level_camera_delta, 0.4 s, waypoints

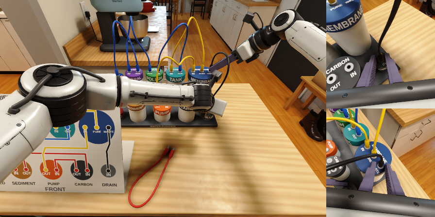R 219 311 588, -51 74 44, 64 -2 77, 25. L 188 426 461, 37 70 61, 87 -2 -50, 25. Base. Head 0 43. Camera 509, 0 68 73, 100 0 0

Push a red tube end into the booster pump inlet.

R538466468500500500500 L482441449488529511500 B500500500
